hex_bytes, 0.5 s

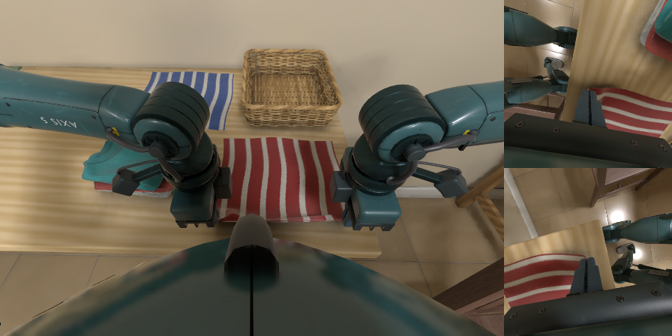R 167 369 182, 9 100 0, -6 0 -100, 2. L -69 369 187, 5 100 1, 0 -1 100, 1. Base. Head 0 52. Camera 424, 0 79 62, 100 0 0

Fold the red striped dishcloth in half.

81C7B6670800800800FFF7E384462781A7FA7FDFFF800800800800800
